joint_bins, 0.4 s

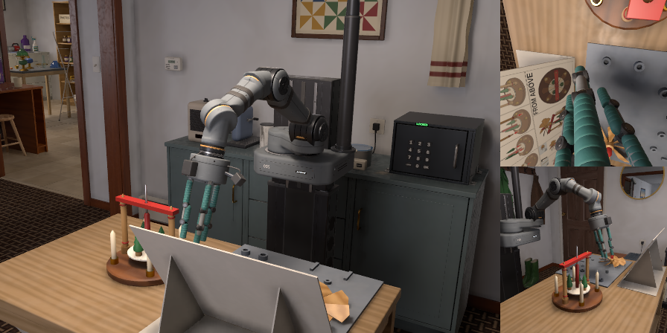R joints -52 57 48 67 -15 56 24, 710 77 164, 31 -3 -95, -66 -72 -20, 44. Torso joints 762. Base. Camera 1651 778 675, -83 -48 -27, -51 86 2

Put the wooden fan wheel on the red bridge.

90 172 125 158 215 99 61 87 128 128 128 128
